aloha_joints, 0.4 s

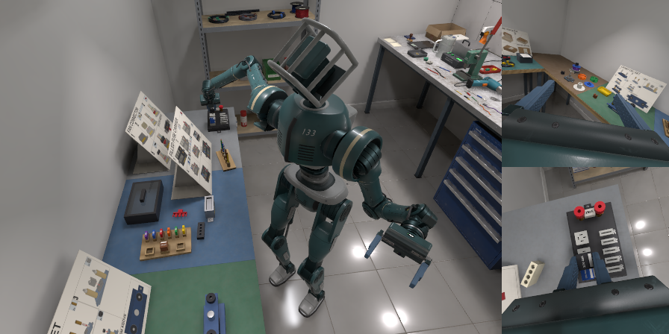R joints 71 125 -111 73 -98 51 81, -47 -810 123, -26 -38 -89, -83 55 1, 27. L joints -23 6 78 140 -93 63 -31, 272 482 311, 99 11 -7, 11 -99 5, 110. Torso joints 482. Base. Camera 799 581 1029, -48 -59 -65, -76 65 -4
[-0.405, 0.101, 1.363, 2.448, -1.631, 1.100, -0.536, 1.00, 1.234, 2.180, -1.934, 1.274, -1.704, 0.898, 1.413, 0.24, 0.482, 0.000, 0.000, 0.000]

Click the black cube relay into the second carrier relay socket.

[-0.405, 0.100, 1.363, 2.449, -1.632, 1.100, -0.536, 1.00, 1.302, 2.105, -2.060, 1.161, -1.676, 0.823, 1.406, 0.17, 0.482, 0.000, 0.000, 0.000]
